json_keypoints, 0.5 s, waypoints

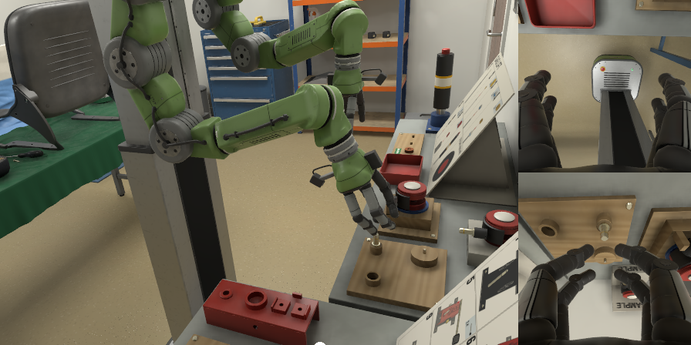R 494 -171 91, 47 1 -88, -1 100 0, 24, tips 19 -20 147, 18 20 147, -18 20 147, -18 -20 147. L 360 118 168, 0 0 -100, 0 -100 0, 126, tips 18 74 147, 18 -74 147, -18 -74 147, -18 74 147. Base. Camera 601 -855 536, -42 80 -43, 90 42 -11
{"right": {"points": [437.8, -171.8, 196.9, 494.4, -192.9, 90.9, 494.0, -148.7, 91.1], "thumb": [18.6, -20.0, 147.0], "index": [18.4, 20.2, 146.6], "middle": [-18.4, 20.3, 146.9], "ring": [-18.4, -20.3, 146.6]}, "left": {"points": [360.4, 118.3, 287.8, 360.4, 45.0, 167.9, 360.3, 191.1, 167.7], "thumb": [18.4, 74.0, 146.6], "index": [18.4, -74.1, 146.5], "middle": [-18.4, -74.1, 146.5], "ring": [-18.4, 74.1, 146.5]}, "base": [0.0, 0.0, 0.000]}

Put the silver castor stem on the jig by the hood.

{"right": {"points": [439.3, -171.2, 177.2, 495.8, -192.5, 71.2, 495.3, -148.5, 71.2], "thumb": [18.2, -20.4, 147.1], "index": [18.4, 20.1, 146.8], "ring": [-18.4, -20.0, 146.5]}, "left": {"points": [360.9, 118.6, 287.6, 360.8, 45.3, 167.7, 360.7, 191.4, 167.4]}}
